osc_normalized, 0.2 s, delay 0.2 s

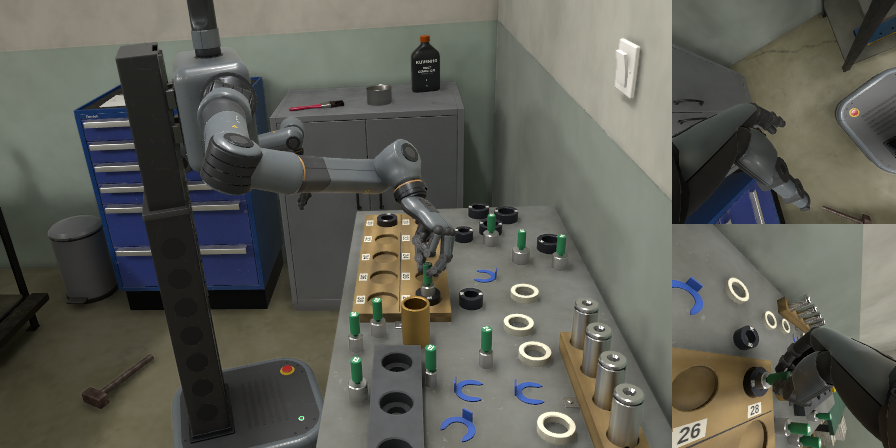R 380 -558 938, -31 -27 -91, 54 -84 6, 9, tips 17 33 123, 25 59 124, 6 58 124, -14 43 56. L 238 316 776, -62 9 -78, -78 -5 62, 96, tips 17 13 122, 29 -106 123, 6 -107 125, -18 -107 121. Base. Camera -12 -1564 1543, 19 89 -42, 97 -24 -8

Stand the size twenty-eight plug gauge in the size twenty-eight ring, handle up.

[0.003, 0.000, -0.025, 0.000, 0.000, 0.000, 1.00, 0.000, 0.000, 0.000, 0.000, 0.000, 0.000, 0.000, 0.000, 0.000, 0.000, 0.000, 0.000, 0.000, 0.000, 0.000, 0.000, 0.000, 0.000, -1.00, 0.000, 0.000, 0.000, 0.000, 0.000, 0.000, 0.000, 0.000, 0.000, 0.000, 0.000, 0.000, 0.000, 0.000, 0.000]
